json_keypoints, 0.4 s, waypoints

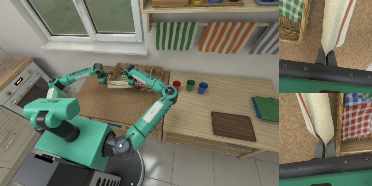R 627 -105 157, 7 1 -100, 99 13 7, 5. L 594 148 156, 6 0 -100, -99 -12 -6, 4. Base. Camera -38 -446 1038, 54 24 -80, 27 -96 -11
{"right": {"points": [619.0, -106.3, 276.4, 614.7, -106.7, 155.8, 639.7, -103.4, 157.6]}, "left": {"points": [586.9, 147.9, 276.2, 582.8, 146.8, 155.7, 606.1, 149.7, 157.2]}, "base": [0.0, 0.0, 0.000]}

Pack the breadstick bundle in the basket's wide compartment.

{"right": {"points": [720.1, -137.2, 279.7, 738.6, -136.9, 160.6, 761.9, -136.2, 166.6]}, "left": {"points": [715.2, 118.5, 279.6, 733.4, 118.5, 160.4, 756.1, 119.0, 166.1]}, "base": [0.0, 0.2, 0.000]}
